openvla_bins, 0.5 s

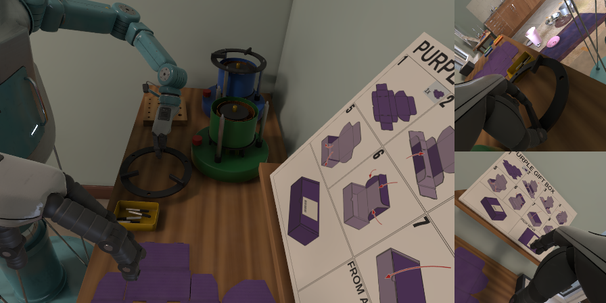R -138 94 285, 20 78 60, 97 -8 -21, 96, tips 15 -12 123, 21 106 124, 4 106 125. L -205 -11 1008, -10 76 64, 7 -64 77, 25, tips 15 -22 123, 15 -82 125, 6 -44 67. Base. Camera 710, 10 -77 -63

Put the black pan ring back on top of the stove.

128 128 128 128 128 128 255 128 128 128 128 128 128 128 128 128 138 70 83 130 98 101 29 128 128 128 128 128 128 128 127 126 128 128 128
